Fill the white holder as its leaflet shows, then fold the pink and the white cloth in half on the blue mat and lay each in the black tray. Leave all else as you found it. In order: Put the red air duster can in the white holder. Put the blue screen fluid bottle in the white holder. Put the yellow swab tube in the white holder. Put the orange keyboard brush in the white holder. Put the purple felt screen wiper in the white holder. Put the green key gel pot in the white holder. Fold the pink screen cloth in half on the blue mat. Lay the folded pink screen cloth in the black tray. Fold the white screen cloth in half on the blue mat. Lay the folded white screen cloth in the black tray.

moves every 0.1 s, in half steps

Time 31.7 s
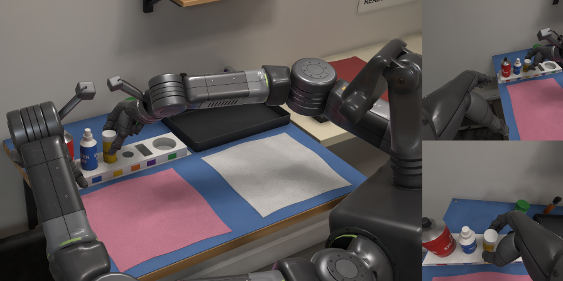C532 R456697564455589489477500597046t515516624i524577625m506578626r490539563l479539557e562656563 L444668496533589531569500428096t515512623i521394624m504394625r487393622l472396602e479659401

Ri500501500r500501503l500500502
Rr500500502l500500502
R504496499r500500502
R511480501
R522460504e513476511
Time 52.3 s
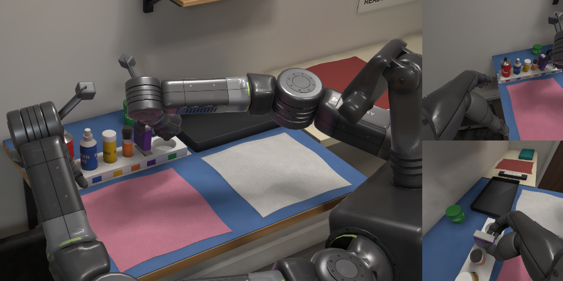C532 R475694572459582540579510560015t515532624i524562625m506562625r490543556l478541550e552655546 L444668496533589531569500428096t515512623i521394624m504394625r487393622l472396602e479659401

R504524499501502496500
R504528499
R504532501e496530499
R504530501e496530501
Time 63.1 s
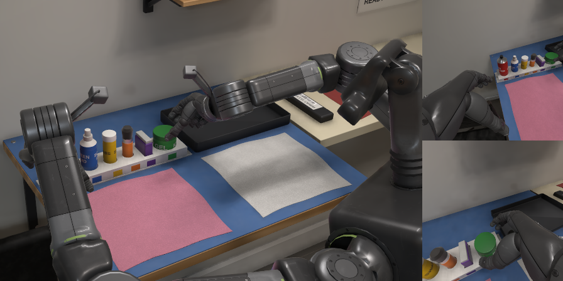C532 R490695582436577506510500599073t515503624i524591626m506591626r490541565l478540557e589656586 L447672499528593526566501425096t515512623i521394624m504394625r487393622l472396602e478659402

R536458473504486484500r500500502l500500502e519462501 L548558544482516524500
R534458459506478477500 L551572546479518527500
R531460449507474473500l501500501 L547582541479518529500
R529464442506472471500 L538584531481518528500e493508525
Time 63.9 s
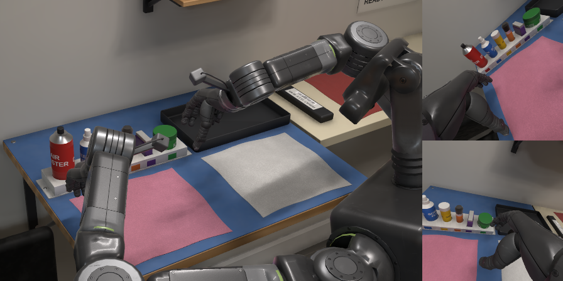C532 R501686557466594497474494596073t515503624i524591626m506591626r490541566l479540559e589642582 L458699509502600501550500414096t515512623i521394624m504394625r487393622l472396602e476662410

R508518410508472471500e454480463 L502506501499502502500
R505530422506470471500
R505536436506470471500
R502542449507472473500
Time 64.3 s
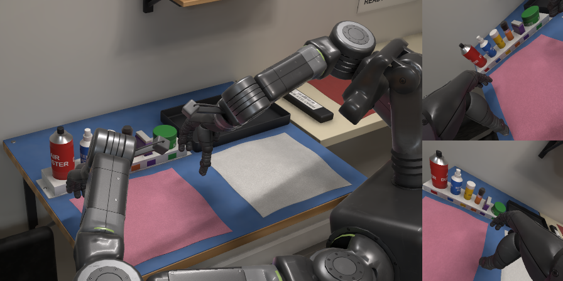C532 R502692542487599497454496589073t515503624i524591626m506591626r490541566l479540559e580640575 L458700509502600500550500413096t515512623i521394624m504394625r487393622l472396602e476663410

R501540460505478476500
R502540470503482482500
R503530480502488487500
R504516491
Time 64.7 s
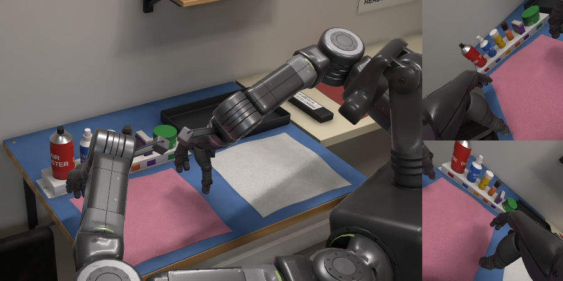C532 R502699537499600499444500583073t515503624i524591626m506591626r490541566l479540559e575643572 L458700509502600500550500413096t515512623i521394624m504394625r487393622l472396602e476663410

R503504497
hold
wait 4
R501498502
hold
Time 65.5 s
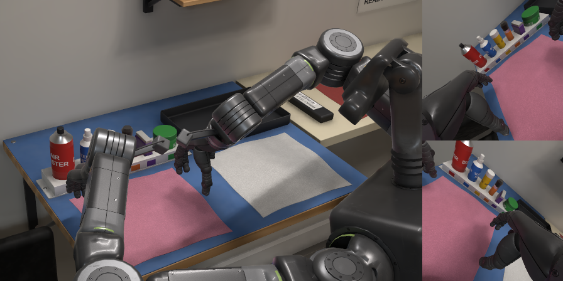C532 R502700537499600499445500583073t515503624i524591626m506591626r490541566l479540559e574643571 L458700509502600500550500413096t515512623i521394624m504394625r487393622l472396602e476663410

hold
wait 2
Li499500500m500513500r500505501
Li497500500m500539491r500528499l501515506
Li495500500m501556468r501560478l505546502
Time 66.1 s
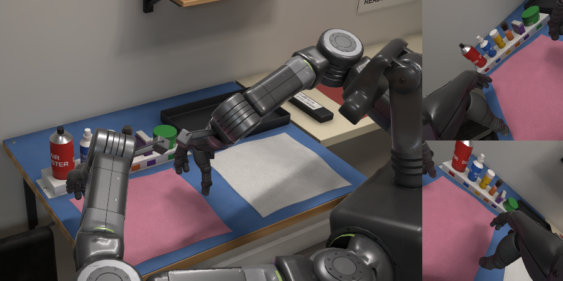C532 R502700537499600499445500583073t515503624i524591626m506591626r490541566l479540559e574643571 L458700509502600500550500413094t515512623i520394624m504412624r487404623l472399604e476663410

Li495500500m502545454r502557452l507562477
Lm502521461r504532448l506545454
Lr502507468l503516461
Lr500500489l500501479
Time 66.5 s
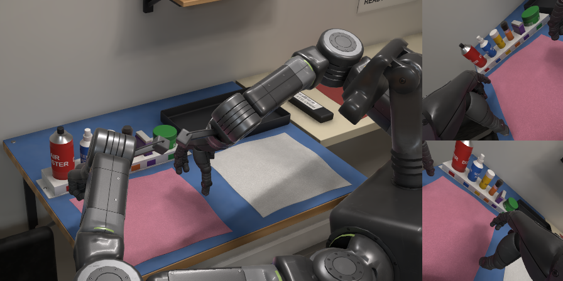C532 R502700537499600499445500583073t515503624i524591626m506591626r490541566l479540559e574643571 L458700509502600500550500413072t515512623i515395624m506456576r490460569l478462567e476663410

Ll501500496
Ri499500500m500499500 Ll501500498
Rt500498500i498504500m500489497 Ll501500498
Rt499492500i495509500m499472486 Ll500500498
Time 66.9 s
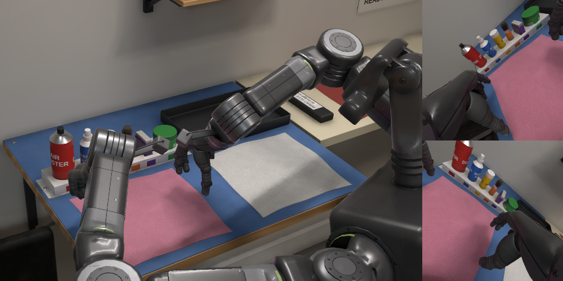C532 R502700537499600499445500583072t515502624i523592626m506587625r490541566l479540559e574643571 L458700509502600500550500413072t515512623i515395624m506456575r490460566l479461561e476663410

Rt500488499i494512498m499458465
Rt500488499i494510498m500468459
Ri496506498m501484466 Ll500499499
Rm501496484
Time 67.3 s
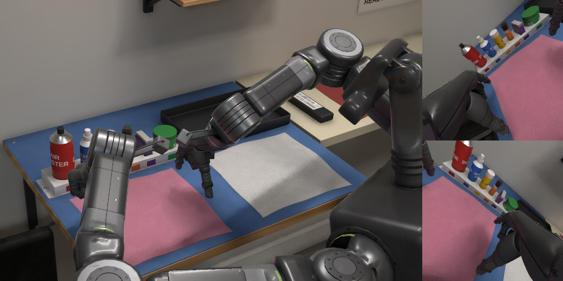C532 R502700537499600499445500583072t515488623i516606624m506545581r490541566l479540559e574643571 L458700509502600500550500413072t515512623i515395624m506456575r490460566l479461560e476663410

Rm501499493
hold
hold
hold
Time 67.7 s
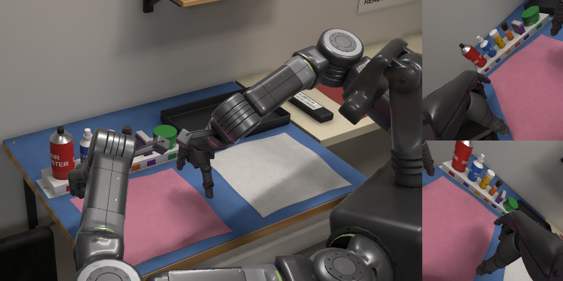C532 R502700537499600499445500583070t515488623i515602625m506544574r490541566l479540559e574643571 L458700509502600500550500413072t515512623i515395624m506456575r490460566l478461559e476663410

hold
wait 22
R502506499t500508502i500497501 L502504499t500497501i500508502
R502514501t500514502i500491501 L502512501t500492502i500514502
R502522501500498500500t500516501i500488500 L502522501t500489501i500516501
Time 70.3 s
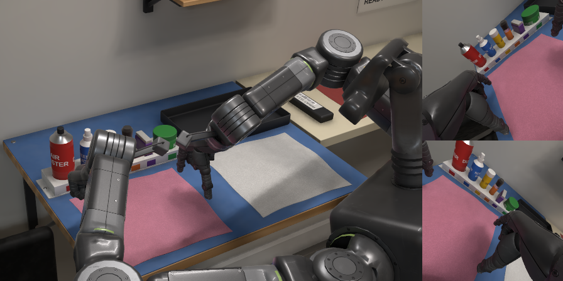C532 R502701537499600499445500583061t515495624i515598626m506544574r490541566l479540559e574644571 L458701509502600500550500413065t515509624i515403626m506456575r490460566l478461559e476663410

R503522503t500512500 L503524503t500488500i500512500
R502526501t500503499i500496498 L502526501t500490500i500503500
R504526501t500504500e499508502 L502526501t500496500i500501500
R504524501i500498500 L502524501t500490501i501513500m500500498r500500498
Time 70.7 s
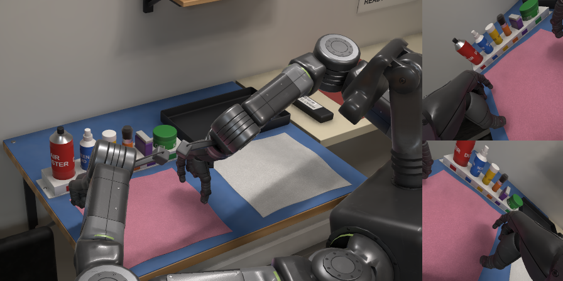C532 R502707537499600499444500583046t515506624i515589625m506544574r490541566l479540559e573647572 L458707510502600500550499413047t515496625i515413626m506456575r490460566l478461559e476665410

R502518501501500502500t500511500i500490500m500500499r500500498l500500499 L502520501t500499500i500501500m500500499r500500499
R502516499t500501500i500497500m499500500r500499500l500499500 L502516501t500498500i500498500
R502512499t500507500i500491500r500500499 L502512499t500500499m500500501r500500501
R502510501t500496500i500502500m500500501r500500501l500500501 L502508499
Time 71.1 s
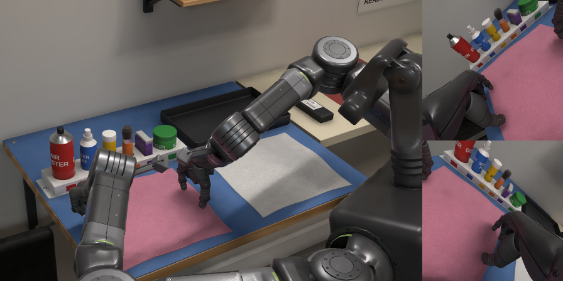C532 R502710537498600499444500583036t515512625i515582625m506544574r490540566l479539559e573648572 L458711510502600500550500413042t515492625i515415626m506456574r490460566l478461559e476667410

R502508501 L502506499
L502504501
Ri500502500
hold
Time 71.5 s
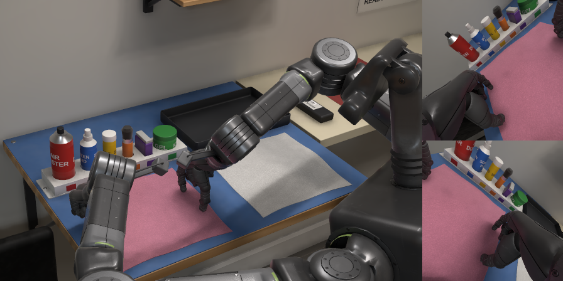C532 R502712537498600499444500583041t515509624i515585625m506544574r490541566l479539560e573649572 L458712510502600500550500413041t515492624i515415626m506456574r490460566l478461559e476668410

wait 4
L504496501i500500499
hold
hold
hold
R502500499
L502500501
